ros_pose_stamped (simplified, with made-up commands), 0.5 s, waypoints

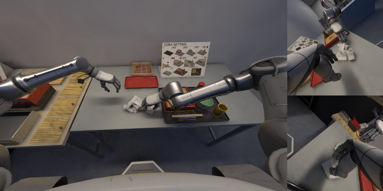R 499 -67 867, 15 3 -99, 1 100 3, 37, tips 14 24 134, 25 78 135, 6 77 135, -11 78 131. L 602 182 954, 1 -9 -100, 0 100 -9, 44, tips 14 -21 134, 25 -81 136, 6 -81 135, -11 -82 131. Base. Head -3 50. Camera 133 -3 1451, 64 -3 -77, -5 -100 0
right_pose: {position: {x: 0.4985, y: -0.0673, z: 0.8674}, orientation: {x: 0.005, y: 0.997, z: 0.016, w: 0.077}}
right_gripper: {position: 0.0370}
right_thumb: {thumb_x: 0.0143, thumb_y: 0.0241, thumb_z: 0.1336}
right_index: {index_x: 0.0247, index_y: 0.0776, index_z: 0.1352}
right_middle: {middle_x: 0.0063, middle_y: 0.0769, middle_z: 0.1349}
right_ring: {ring_x: -0.0111, ring_y: 0.0779, ring_z: 0.1313}
left_pose: {position: {x: 0.6018, y: 0.1819, z: 0.9544}, orientation: {x: -0.002, y: 0.999, z: -0.043, w: 0.003}}
left_gripper: {position: 0.0444}
left_thumb: {thumb_x: 0.0136, thumb_y: -0.0206, thumb_z: 0.1342}
left_index: {index_x: 0.0251, index_y: -0.0813, index_z: 0.1358}
left_middle: {middle_x: 0.0062, middle_y: -0.0811, middle_z: 0.1350}
left_ring: {ring_x: -0.0112, ring_y: -0.0817, ring_z: 0.1311}
base: {forward: 0.0000, left: 0.0000, turn_left: 0.000}
head: {pan: -0.051, tilt: 0.873}

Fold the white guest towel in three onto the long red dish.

right_pose: {position: {x: 0.5052, y: -0.0682, z: 0.8568}, orientation: {x: 0.080, y: 0.990, z: 0.021, w: 0.114}}
right_gripper: {position: 0.0372}
right_thumb: {thumb_x: 0.0146, thumb_y: 0.0243, thumb_z: 0.1334}
right_index: {index_x: 0.0247, index_y: 0.0777, index_z: 0.1352}
right_middle: {middle_x: 0.0063, middle_y: 0.0768, middle_z: 0.1349}
right_ring: {ring_x: -0.0112, ring_y: 0.0782, ring_z: 0.1313}
left_pose: {position: {x: 0.6017, y: 0.1819, z: 0.9545}, orientation: {x: -0.002, y: 0.999, z: -0.043, w: 0.003}}
left_thumb: {thumb_x: 0.0141, thumb_y: -0.0203, thumb_z: 0.1342}
left_index: {index_x: 0.0251, index_y: -0.0805, index_z: 0.1357}
left_ring: {ring_x: -0.0112, ring_y: -0.0818, ring_z: 0.1311}
base: {forward: 0.0000, left: 0.0001, turn_left: 0.000}
head: {pan: -0.050, tilt: 0.873}
